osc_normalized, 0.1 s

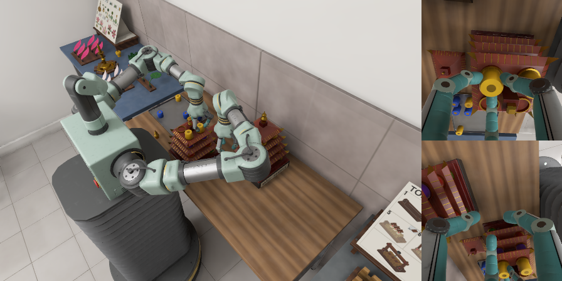R 428 -199 248, 0 0 -100, -71 70 0, 41, tips 0 -29 146, 25 14 147, -25 14 147. L 445 17 201, 0 0 -100, -83 -56 0, 30, tips 0 22 146, 21 -12 146, -19 -11 146. Base. Camera -65 -787 1118, 39 56 -73, 78 -63 -6

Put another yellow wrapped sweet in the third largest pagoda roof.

[0.000, 0.000, 0.000, 0.000, 0.000, 0.000, 0.42, 0.000, 0.000, 0.000, 0.000, 0.000, 0.000, 0.000, 0.000, 0.000, 0.001, -0.003, 0.003, 0.000, 0.000, 0.000, 0.79, 0.000, 0.042, 0.021, 0.053, -0.028, 0.034, -0.053, -0.031, 0.034, 0.000, 0.000, 0.000]
